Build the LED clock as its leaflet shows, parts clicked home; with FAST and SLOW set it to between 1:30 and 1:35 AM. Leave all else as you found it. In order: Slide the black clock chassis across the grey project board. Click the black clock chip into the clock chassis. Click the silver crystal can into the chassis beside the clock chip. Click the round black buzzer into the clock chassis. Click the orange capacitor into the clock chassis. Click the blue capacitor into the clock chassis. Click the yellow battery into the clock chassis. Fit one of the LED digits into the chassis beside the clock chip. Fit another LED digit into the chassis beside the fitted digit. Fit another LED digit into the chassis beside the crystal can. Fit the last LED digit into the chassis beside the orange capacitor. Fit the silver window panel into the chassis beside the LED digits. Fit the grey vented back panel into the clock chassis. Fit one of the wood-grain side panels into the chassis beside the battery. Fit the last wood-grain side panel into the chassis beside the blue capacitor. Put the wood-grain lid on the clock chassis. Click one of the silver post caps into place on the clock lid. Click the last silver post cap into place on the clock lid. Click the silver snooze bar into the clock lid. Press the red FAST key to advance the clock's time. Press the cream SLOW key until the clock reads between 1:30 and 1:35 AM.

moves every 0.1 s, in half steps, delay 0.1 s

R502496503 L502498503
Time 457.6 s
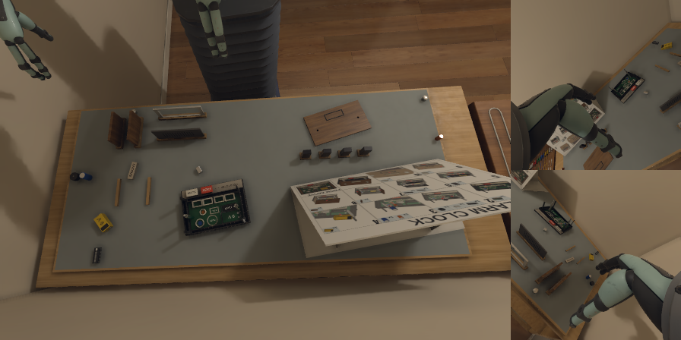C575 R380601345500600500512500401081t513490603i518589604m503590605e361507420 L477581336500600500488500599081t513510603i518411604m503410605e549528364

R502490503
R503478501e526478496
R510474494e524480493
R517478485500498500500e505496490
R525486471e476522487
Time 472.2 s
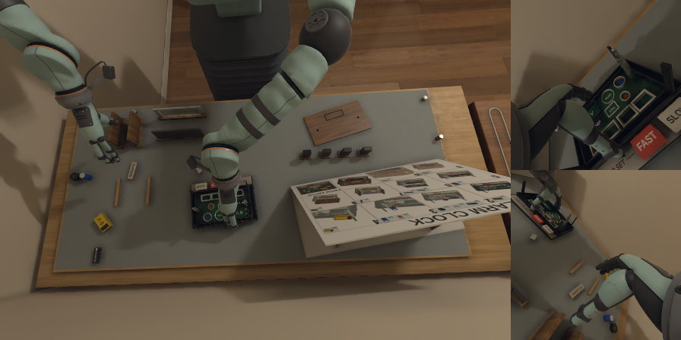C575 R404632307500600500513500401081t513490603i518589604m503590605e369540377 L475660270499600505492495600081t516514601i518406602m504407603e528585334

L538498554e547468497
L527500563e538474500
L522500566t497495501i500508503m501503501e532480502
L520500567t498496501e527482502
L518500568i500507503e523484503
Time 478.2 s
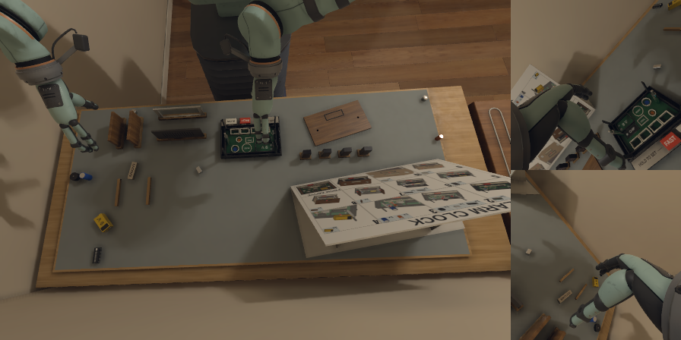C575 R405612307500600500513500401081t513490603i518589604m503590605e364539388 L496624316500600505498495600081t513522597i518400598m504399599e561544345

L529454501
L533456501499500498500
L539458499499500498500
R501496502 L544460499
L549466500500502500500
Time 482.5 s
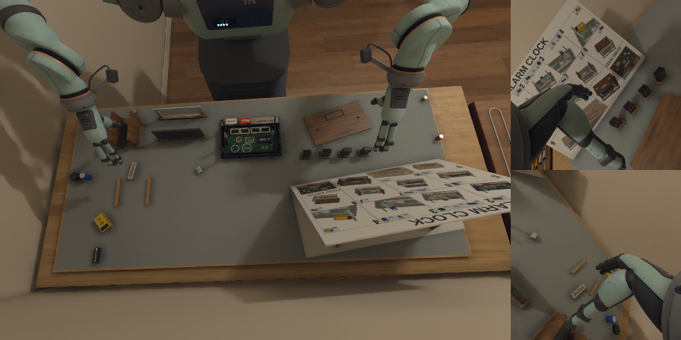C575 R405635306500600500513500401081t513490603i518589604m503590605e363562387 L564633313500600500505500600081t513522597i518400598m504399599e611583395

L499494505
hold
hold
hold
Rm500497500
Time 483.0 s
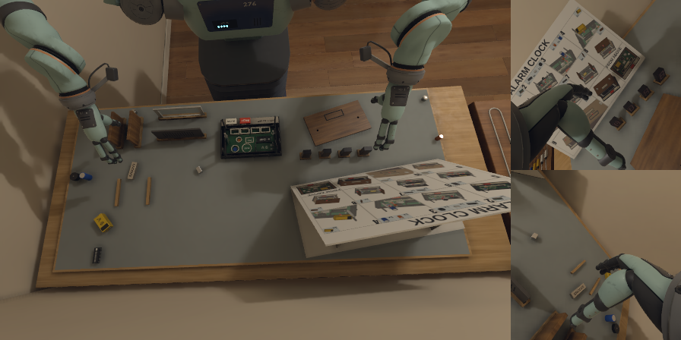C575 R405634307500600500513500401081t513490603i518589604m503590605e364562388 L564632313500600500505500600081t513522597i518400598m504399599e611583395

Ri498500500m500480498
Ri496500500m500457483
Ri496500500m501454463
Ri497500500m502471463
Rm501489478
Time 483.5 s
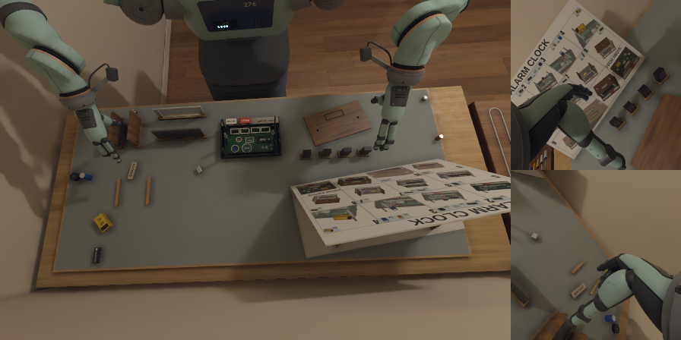C575 R405634307500600500513500401063t513490603i514589604m504541579e364562388 L564632313500600500505500600081t513522597i518400598m504399599e611583396

hold
Rm500499495
hold
R493492497497500499500
R479480477492504498500e486518497
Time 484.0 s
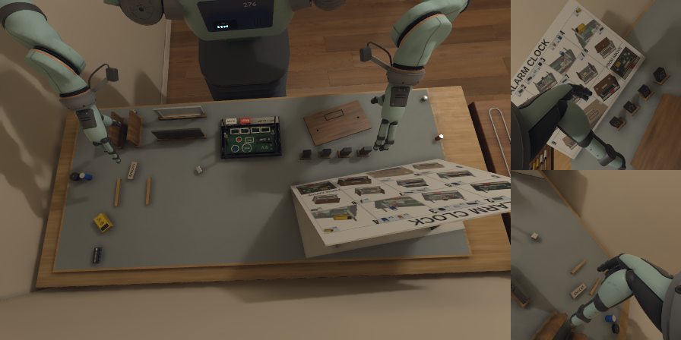C575 R405634307500600500513500401061t513489603i513589604m505537563e364562388 L564632313500600500505500600081t513522597i518400598m504399599e611583395

R459462452485508498500e471536494
R433448428478510495500e459558490
R411440411474514492500e452578482
R391446402474518492500e454596467
R382464399479520492500e462608448
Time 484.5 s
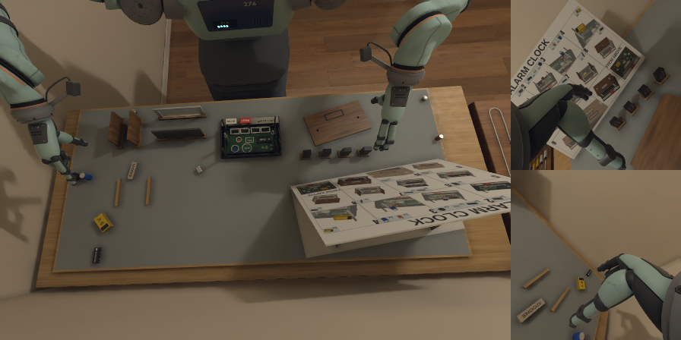C575 R388622288505598483503482402061t513489603i513589604m505537562e356574387 L564632313500600500505500600081t513522597i518400598m504399599e611583395

R389490394486520492500e477614423
R409520394494518494500e497610403
R446546392505512497500e524600385
R488562395512504500500e547578373
R525562403516496504500
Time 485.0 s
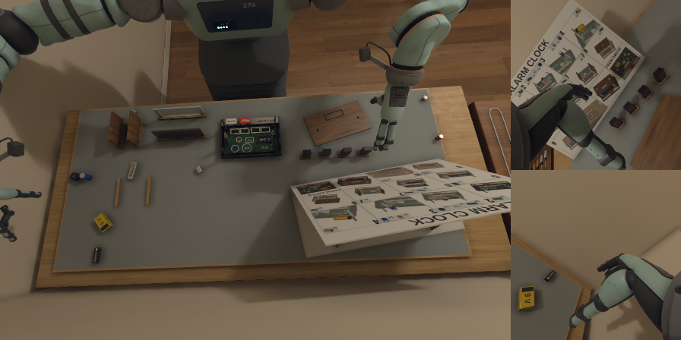C575 R365626258509597479488480403061t513489603i513589604m505537562e353603365 L564632313501600500505500600081t513522597i518400598m504399599e611583395

R552554417520492509500
R568540435519488512500
R570528453516488514500
R560516468512490512500
R541506482507492508500
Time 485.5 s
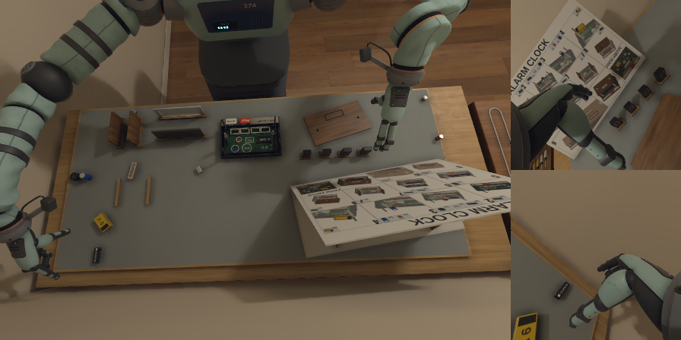C575 R379639239503600498499498400061t513489603i513589604m505537562e373611337 L564632313501600500505500600081t513522597i518400598m504399599e611583396

R519500493503496505500
hold
hold
hold
R502494503t500505501i500495501
R502496503t500511501i500490501
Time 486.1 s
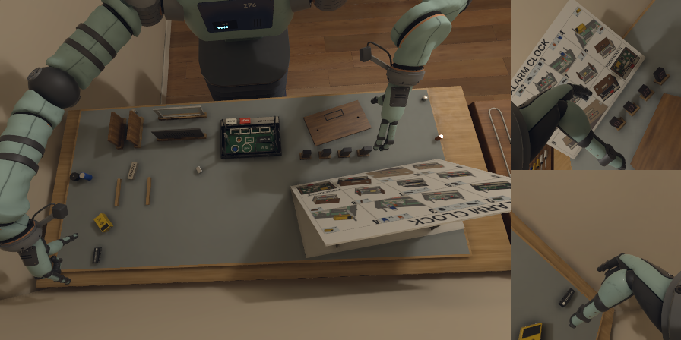C575 R383640237500600500502500400060t513490603i513589604m505537562e379610332 L564632313500600500505500600081t513522597i518400598m504399599e611583396

R500520504t500512501i500487501
R500548504t500512500i500488500
R499558503t500510501i500489501
R499552503t500501500i500498500
R500536504t500504500i500496500
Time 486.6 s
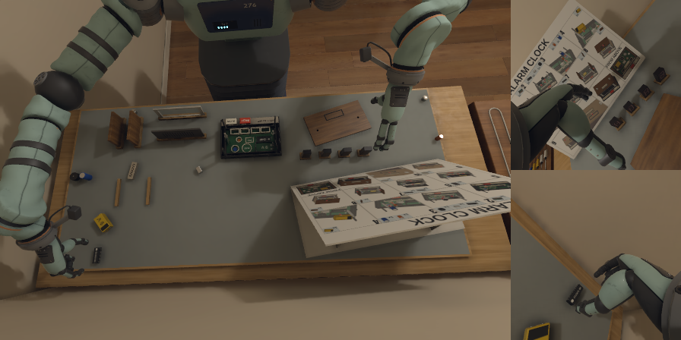C575 R383650237500600500502500400035t513506605i513570606m505537562e378615333 L564632313500600500505500600081t513522597i518400598m504399599e611583396

R500520504t501518498i501483498m501500498
R500508504t500499500i500501500m501500500
Rt500496500m500500501
hold
hold
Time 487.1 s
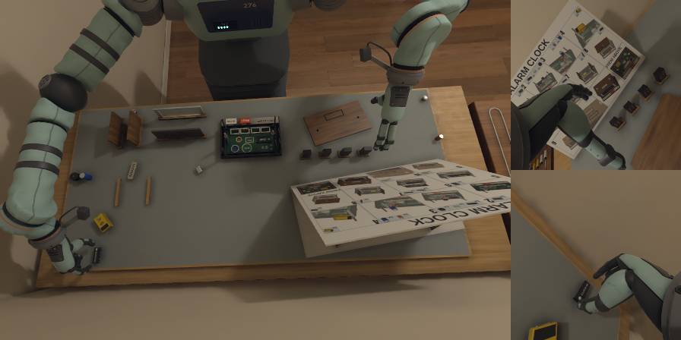C575 R383655237500600500502500400032t513509605i513569606m505536562e378618334 L564632313500600500505500600081t513522597i518400598m504399599e611583396

R501496502
hold
hold
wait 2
R498506504
R498514504
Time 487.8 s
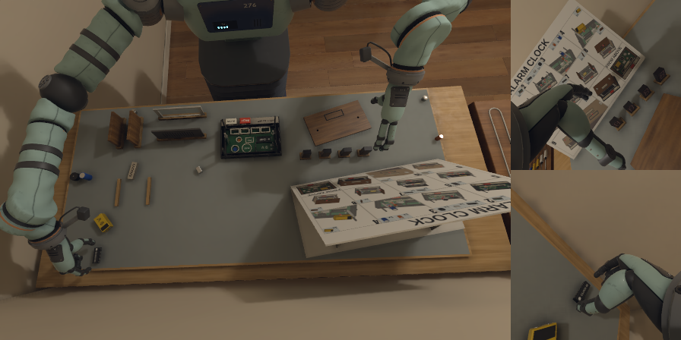C575 R383655237500600500502500400034t513507605i513571606m505537563e378618334 L564632313500600500505500600081t513522597i518400598m504399599e611583396

R499518503
R499518503497500499500
R499514503
R499510503
hold
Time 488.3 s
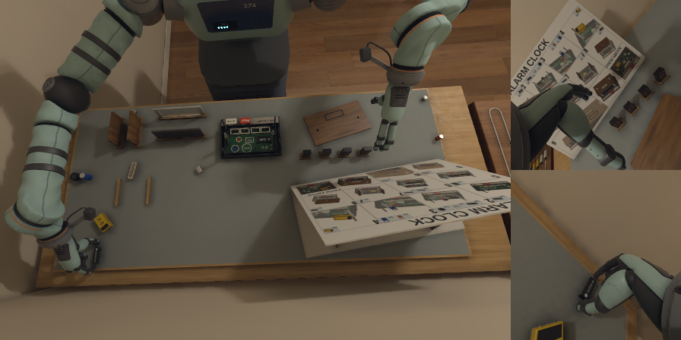C575 R383660237500600499502499400034t513507605i513571606m505537563e377621334 L564632313500600500505500600081t513522597i518400598m504399599e611583396

hold
Rt500502500i500498500
Rt500505500i500496500
Ri500496500
Rt500504500i500495500
Rt500504500i500495500
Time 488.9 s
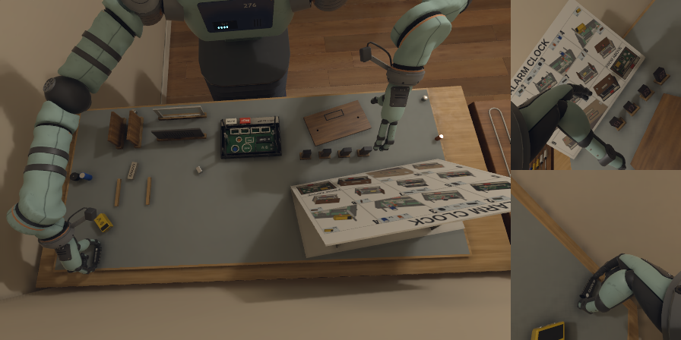C575 R383661237500600499502499400028t513511605i513568606m505537563e378621334 L564632313500600500505500600081t513522597i518400598m504399599e611583396

Ri500495500
Rt500504500i500495500
Rt500501500i500499500
Rt500505499i500495499m500500499
Rt500509498i500491498m500500497
Rt500511498i501489498
Rm500500497
Rt501512498i502489498m500500497
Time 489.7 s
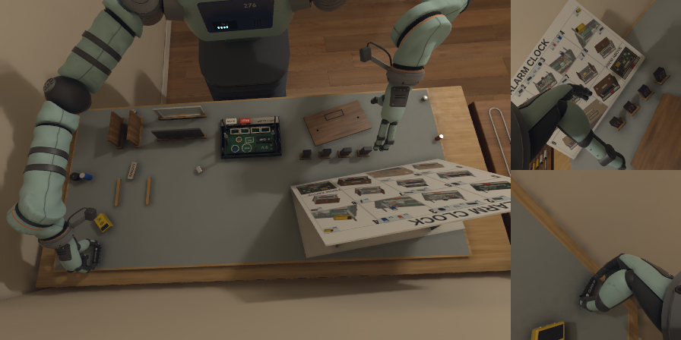C575 R383661237500600499502499400022t513514604i513562605m505537560e378621334 L564632313500600500505500600081t513522597i518400598m504399599e611583396

hold
Rm500500497
hold
hold
Ri500488498m500500498
hold
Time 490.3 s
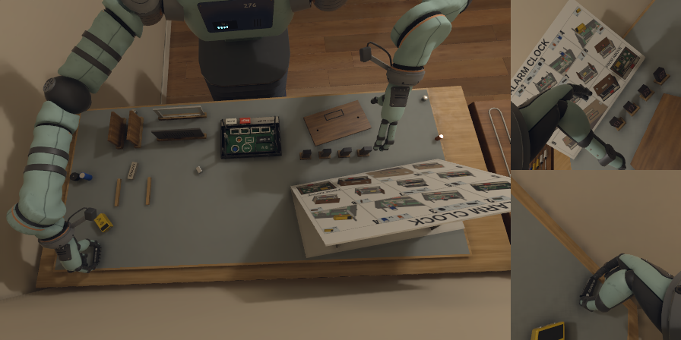C575 R383661237500600499502499400022t513515604i514562605m505537556e378621334 L564632313500600500505500600081t513522597i518400598m504399599e611583396

R502496503
Rm500501498
hold
hold
R500486504
R503476505500502500500e502484496
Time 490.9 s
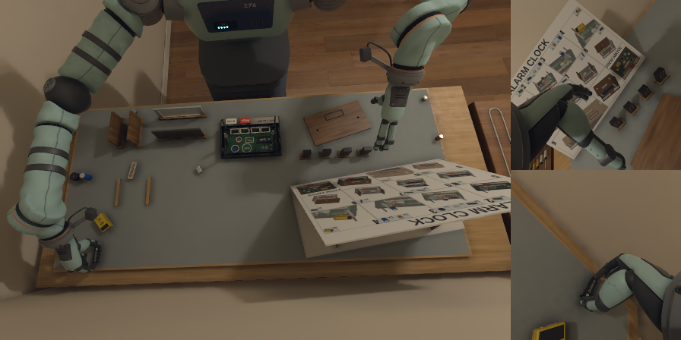C575 R383661237500600499502499400023t513515604i512562605m505538553e378621334 L564632313500600500505500600081t513522597i518400598m504399599e611583396

R513472511500506500500
R527472517500512500500
R543480525500516500500
R559486532500520500500
R575490539502524499500
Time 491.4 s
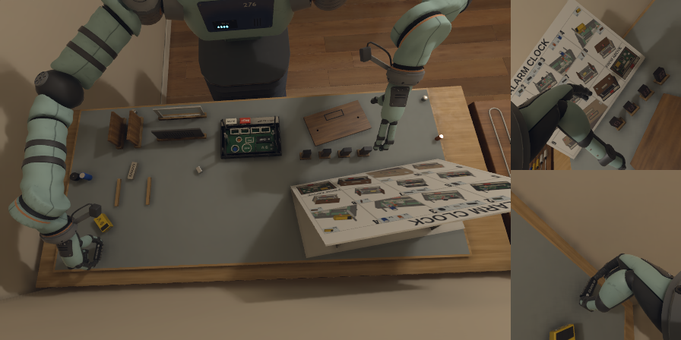C575 R391655241500600499491499400023t513515604i512562605m505538553e374617337 L564632313500600500505500600081t513522597i518400598m504399599e611583396

R585494544502526499500
R590496548502528499500
R592496547502528499500
R591496545502528499500
R592496547503530501500
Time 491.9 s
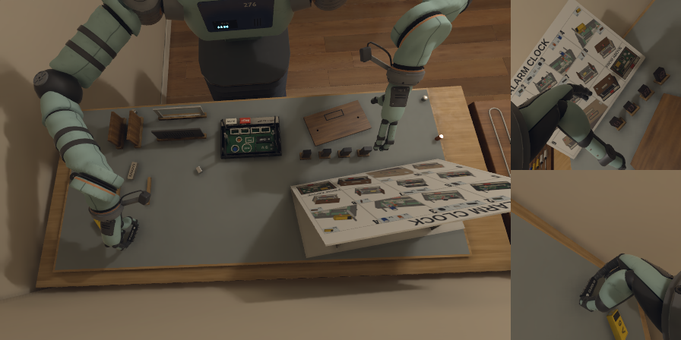C575 R412654252500600499468499405023t513515604i512562605m505538553e375617336 L564632313500600500505500600081t513522597i518400598m504399599e611583396

R592496547503530501500
R592498547502528499500
R592498547500528500500
R592496547501528502500
R592496547503528501500
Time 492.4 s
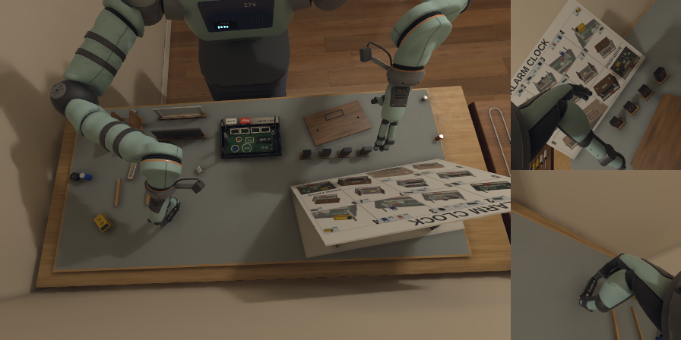C575 R437655264500600499443499418023t513515604i512562605m505538553e389616327 L564632313500600500505500600081t513522597i518400598m504399599e611583396

R592496547502528499500e585458467
R591496545502528499500t500511499e589434474
R589496546503528501500e600400484
R577500542502524499500e609374499
R560504534502522499500e605388515
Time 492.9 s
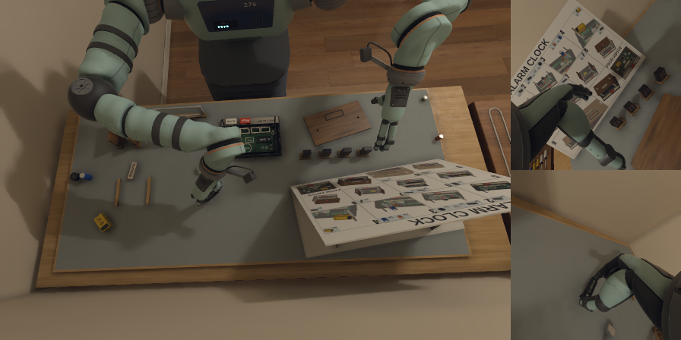C575 R463655277499600500423500436023t513514605i512562605m505538553e413599319 L564632313500600500505500600081t513522597i518400598m504399599e611583396

R539508521502518499500e590432518
R523516514500512500500e562470514
R510520508500506500500e537492508
R500516504e517504501
R498508504e506508499
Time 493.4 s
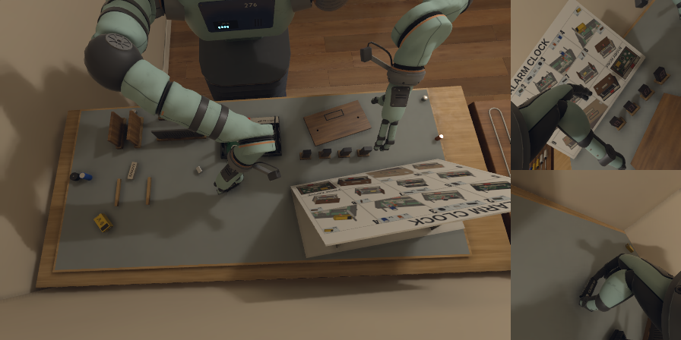C575 R474659282499600500415499448023t513514605i512562605m505538553e434582323 L565632313500600500505500600081t513522597i518400598m504399599e611583395

Re501508497
R498496501
hold
hold
hold
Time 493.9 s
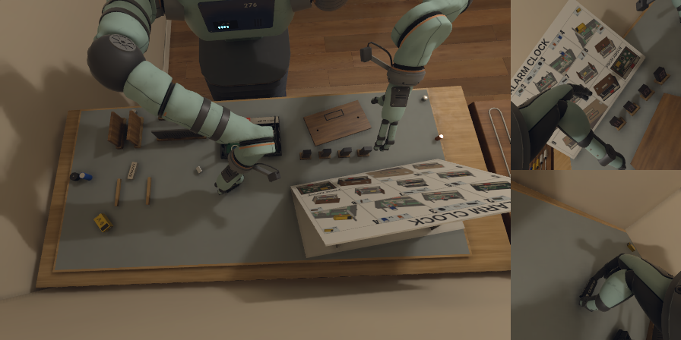C575 R474661282499600500415500448023t513514605i512562605m505538553e434582323 L565632313500600500505500600081t513522597i518400598m504399599e611583396

hold
R497498502
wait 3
R498498501
hold
hold
Rt500509499i502492499
Rt500503500i501497500
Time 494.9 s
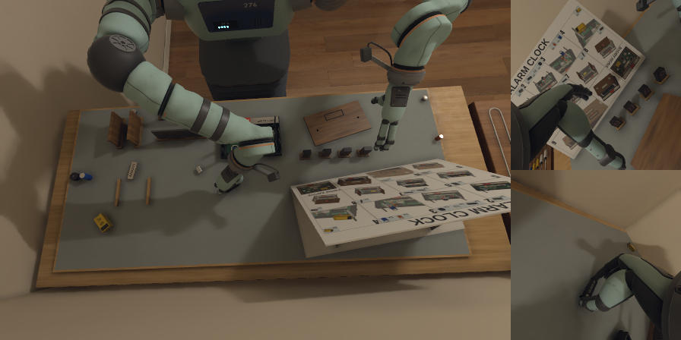C575 R474661282499600500415500448023t513514605i512562605m505538553e434582323 L565632313500600500505500600081t513522597i518400598m504399599e611583396

Rt500499500i500501500
Rt500499500i499501500
Rt500498500i499502500
Rt500498500i500502500
Rt500495500i500506500m500500502
Ri500506500m500499505
Rm500498506
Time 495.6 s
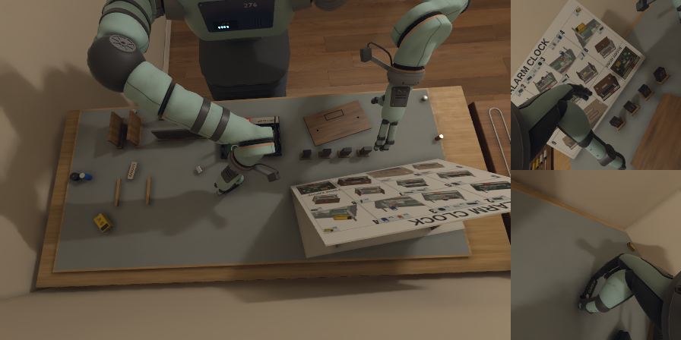C575 R474661282499600500415500448030t512510605i512568606m505538554e434582323 L565632313500600500505500600081t513522597i518400598m504399599e611583396

Rm500499506
Rm500500505
hold
R497496502i501500500
R497482502
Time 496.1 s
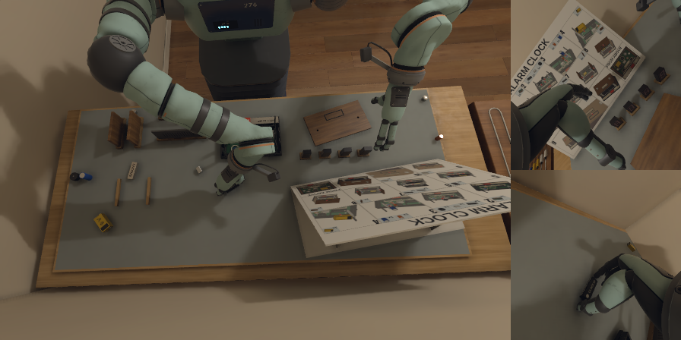C575 R473661282499600500415500448033t512507605i512570606m505536562e434582323 L565632313500600500505500600081t513522597i518400598m504399599e611583396

R499468503t500501500
R499468503
R497476502
R497484502
hold
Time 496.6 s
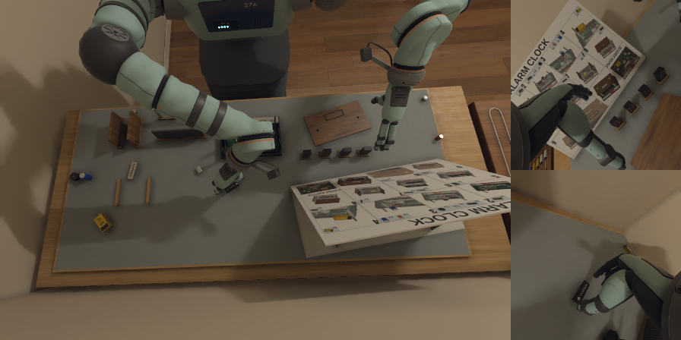C575 R473655282499600500415500448033t512508605i513570606m505536562e433579324 L565632313500600500505500600081t513522597i518400598m504399599e611583396

hold
hold
hold
R498482501
R498462501
R498442504
